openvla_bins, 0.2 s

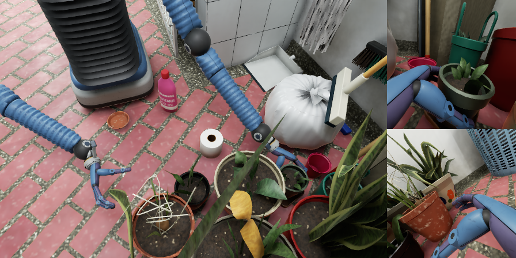R -284 228 984, 94 34 1, -27 78 -56, 116, tips 15 -35 135, 23 119 138, 6 119 138, -11 120 133. L 404 224 1063, 4 100 -4, -100 4 7, 104, tips 16 18 141, 23 -102 142, 6 -101 143, -10 -97 137. Camera 1080, 0 -56 -83

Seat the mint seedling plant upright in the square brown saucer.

153 127 142 128 122 133 255 128 129 129 128 128 128 128 128 128 128 128 128 127 115 122 128 130 129 255 128 135 125 128 123 128 128 122 128 128 120 128
